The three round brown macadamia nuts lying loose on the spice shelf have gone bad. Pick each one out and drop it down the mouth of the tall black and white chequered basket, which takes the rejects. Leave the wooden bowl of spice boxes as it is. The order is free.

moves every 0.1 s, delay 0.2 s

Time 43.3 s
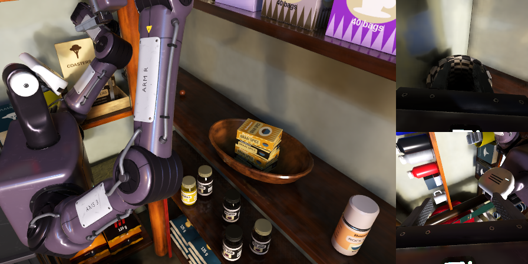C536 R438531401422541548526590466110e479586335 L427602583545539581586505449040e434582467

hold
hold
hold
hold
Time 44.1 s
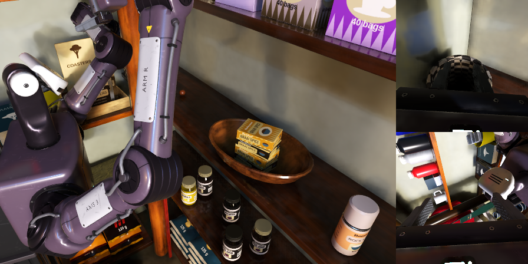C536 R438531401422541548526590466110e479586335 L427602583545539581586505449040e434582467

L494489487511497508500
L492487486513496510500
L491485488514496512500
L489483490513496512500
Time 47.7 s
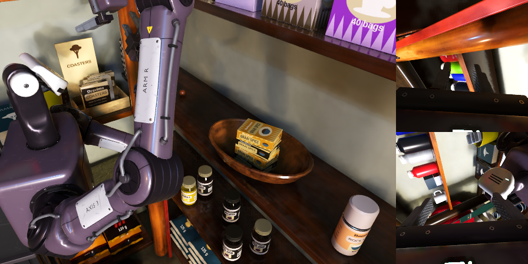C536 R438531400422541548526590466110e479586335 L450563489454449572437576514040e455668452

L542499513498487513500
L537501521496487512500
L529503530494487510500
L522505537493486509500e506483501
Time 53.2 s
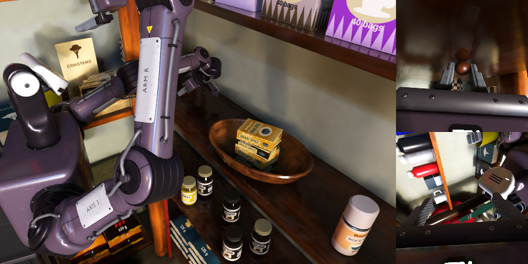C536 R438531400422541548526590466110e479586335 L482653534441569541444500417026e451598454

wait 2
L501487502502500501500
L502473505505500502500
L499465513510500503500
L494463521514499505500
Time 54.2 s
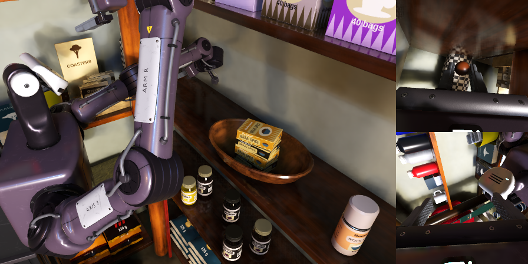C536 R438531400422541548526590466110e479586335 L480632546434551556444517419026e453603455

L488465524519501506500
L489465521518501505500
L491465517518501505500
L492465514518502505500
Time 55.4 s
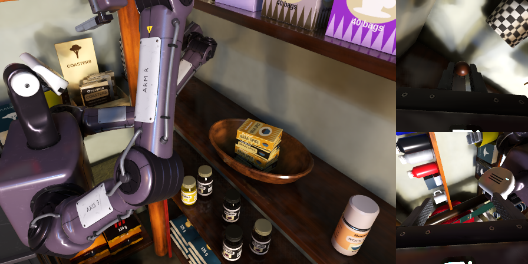C536 R438531400422541548526590466110e479586335 L474585557437479575430558458026e462632451

L505466460517505504500e498530502
L504469454517506503500e498531501
L502474449515507502500e497531501
L499479447513507500500e495527502
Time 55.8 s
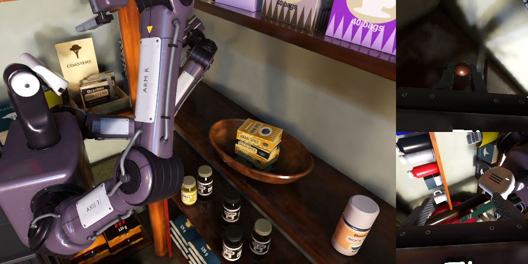C536 R438531400422541548526590466110e479586335 L478571540446457572424561480026e461646451

L496484446512507498500e495523504
L493487446511508497500e494522505
L489490447510509495500e494520501
L483492449509510493500e495516500
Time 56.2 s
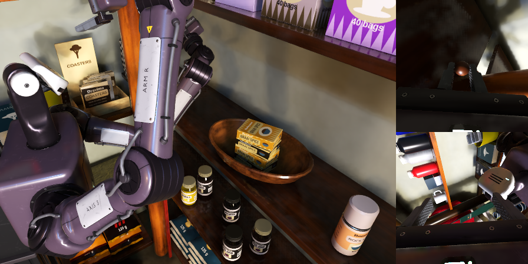C536 R438531400422541548526590466110e479586335 L477564516454445569423564500026e459658453

L476494452507510492500e494516496
L470495456506511491500e495514491
L462497466505512489500
L454498478503513487500
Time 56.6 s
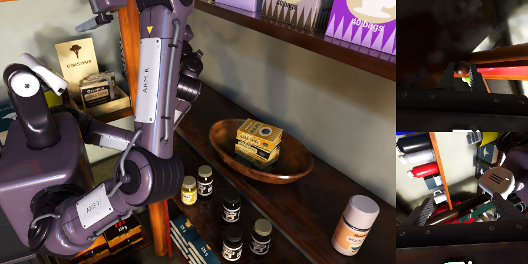C536 R438531400422541548526590466110e479586335 L468561495459442570433571520026e456666451

L449498492501512486500
L447499502499511485500e500499498
L447501511498511485500e503492509
L448501517497511485500e506486511
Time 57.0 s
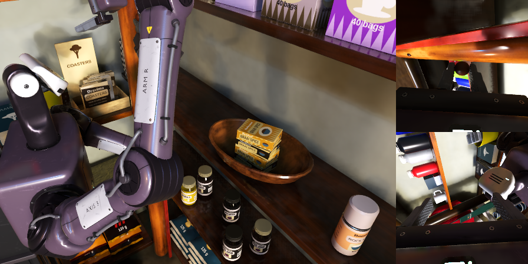C536 R438531400422541548526590466110e479586335 L447561490462448577454582533026e455668449

L450502522497511485500e506485505
L452502525497511485500e506483500
L454503527497511485500e507479499
L457504530497511485500
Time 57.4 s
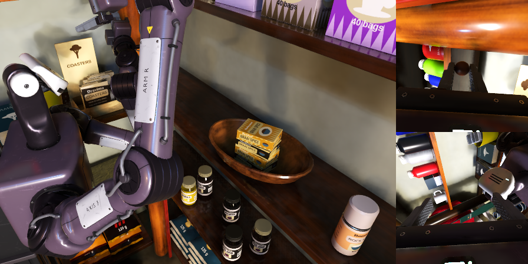C536 R438531400422541548526590466110e479586335 L426562499466460585479591535026e458662452

L462504532497511485500
L465505534497510484500e506468504
L469506535497510484500e504466513
L473507536497511485500
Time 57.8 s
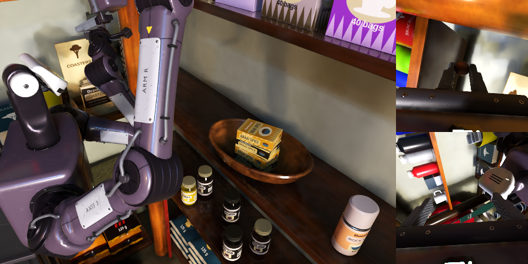C536 R438531400422541548526590466110e479586335 L408564515473473592510594531026e461648452

L476508536496511485500
L480510535496510485500
L486511534496510485500
L491512533495510485500
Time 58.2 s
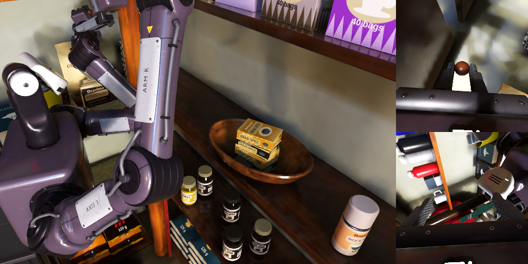C536 R438531400422541548526590466110e479586335 L399567529482482597533591524026e461632456

L496514532494510485500
L501516531494510485500
L506518529494510485500
L510518528493509486500e495485501
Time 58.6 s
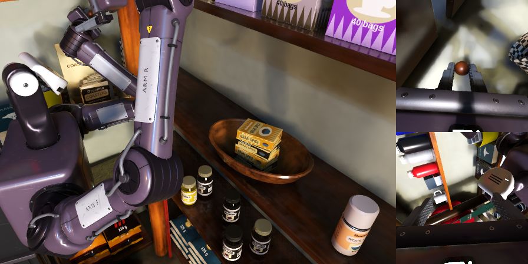C536 R438531400422541548526590466110e479586335 L398574543494492600556582510026e459619459

L514519526492509486500e496484494
L517520524492509486500e495485496
L519520522491509487500e496489503
L521521521490509487500e494486500
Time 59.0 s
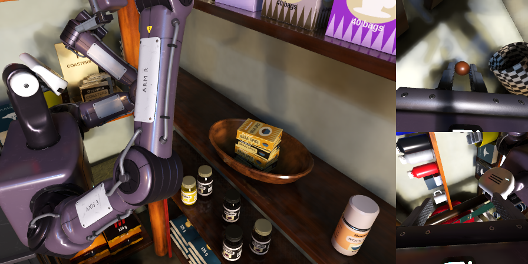C536 R438531400422541548526590466110e479586335 L404582556508504600572568492026e457612459

L522520520489509487500e492480496
L522519519488508488500e491481500
L521518519488508488500e489478501
L520518519488508488500e484472499
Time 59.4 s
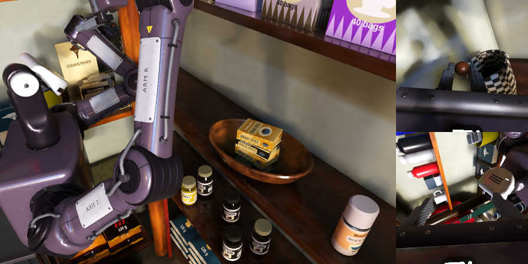C536 R438531400422541548526590466110e479586335 L414591565523517596582550472026e453604459

L519516520487507489500e481471503
L517515521486506490500e480474510
L513514521487506492500e478476513
L510511520489505493500e477478513
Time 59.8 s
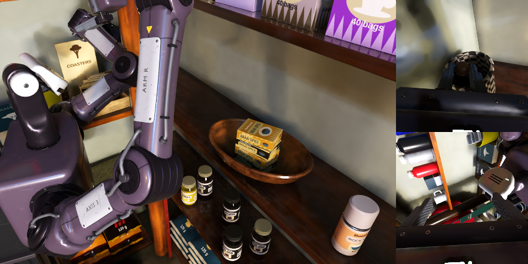C536 R438531400422541548526590466110e479586335 L424600576538533587584526453026e445591461

L506507516492503495500e480482511
L504505511494502496500e486489510
L502502505
hold
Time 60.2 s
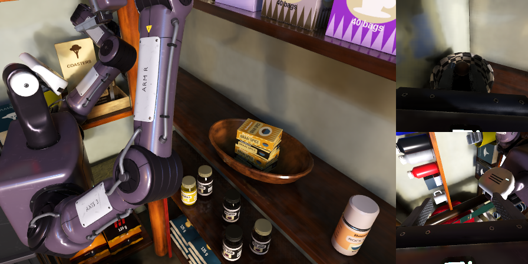C536 R437531401422541548526590466110e479586335 L426603583544539581583515447026e436583467

L499499498500500500500
hold
L498498498500500500514
hold
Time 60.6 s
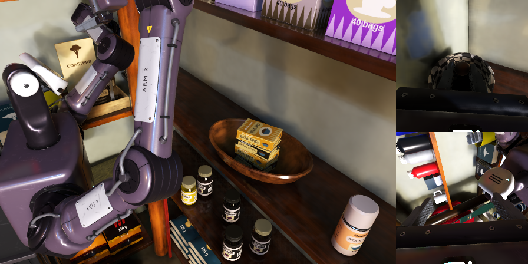C536 R438531401422541548526590466110e479586335 L427604583545540580583514447026e436583468

hold
hold
hold
hold
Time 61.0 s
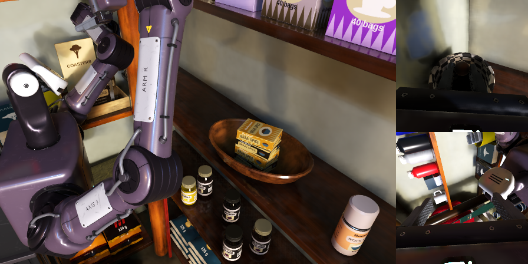C536 R438531401422541548526590466110e479586335 L426603583545540580583514447037e436583467

hold
hold
hold
hold
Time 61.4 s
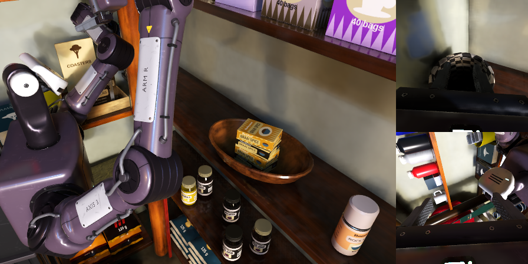C536 R438531401422541548526590466110e479586335 L426603583545540580583514447040e436583467

hold
hold
L499495493504499501500
L499490488509498503500
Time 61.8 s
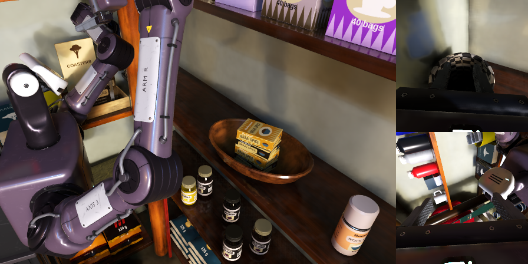C536 R438531401422541548526590466110e479586335 L426603583545540580583514447040e436583467

L498485484513498505500
L495482483515497506500
L491480487516496507500
L488479492515496508500
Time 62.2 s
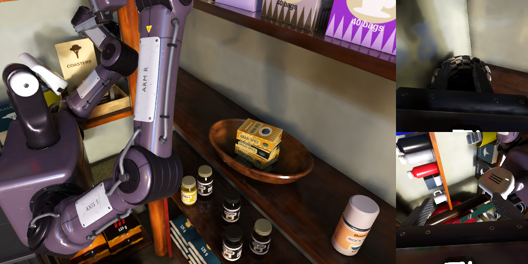C536 R438531401422541548526590466110e479586335 L426598577540527588584528453040e442587459

L485479497514495509500
L484479498513494510500
L482480497512494511500e512516498
L481479494511493512500e515521503
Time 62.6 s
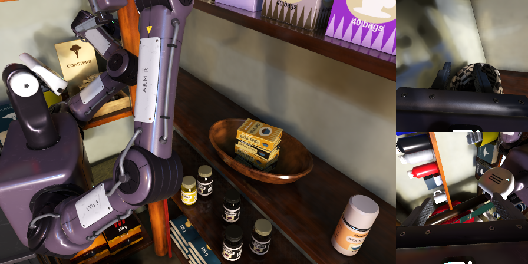C536 R438531401422541548526590466110e479586335 L420589575530513595581549468040e446592454

L479481490509491512500e517527507
L478483487508491512500e516529510
L476486485506492512500e512526513
L476489486505493510500e508520514
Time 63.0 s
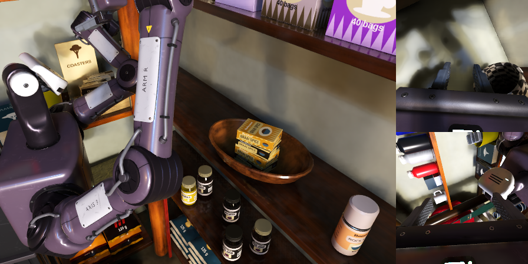C536 R438531400422541548526590466110e479586335 L412581571517503598573566485040e452602457

L478492488503494508500e505516514
L482494491502495506500e503510509
L490497495e501504503
hold
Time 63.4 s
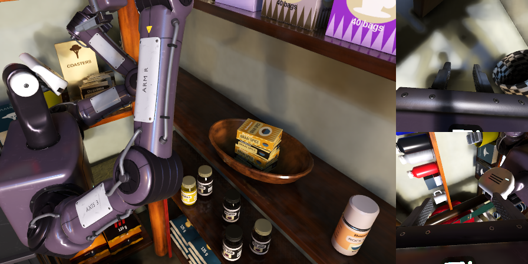C536 R438531401422541548526590466110e479586335 L403577566508499600565576495040e455608463

hold
hold
L499499499
hold
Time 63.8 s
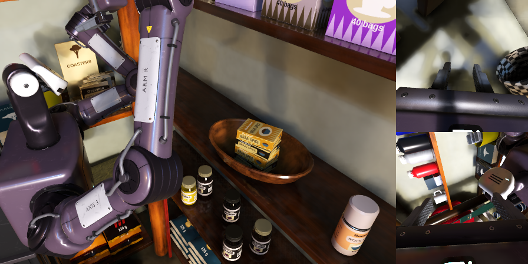C536 R438531400422541548526590466110e479586335 L402577566507499600564576496040e454608463

hold
hold
hold
hold
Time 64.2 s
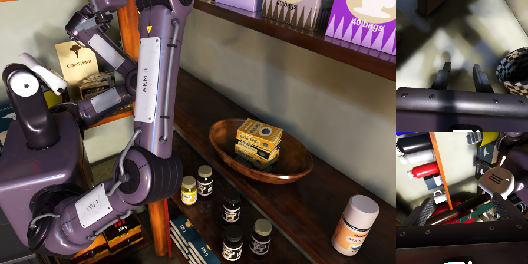C536 R438531400422541548526590466110e479586335 L402577566507499600564576496040e454608463

hold
hold
hold
hold
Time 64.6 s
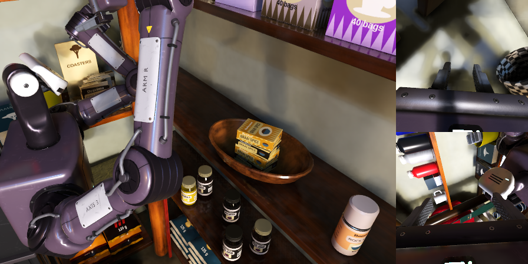C536 R438531400422541548526590466110e479586335 L402577566507499600564576496040e454608463

done
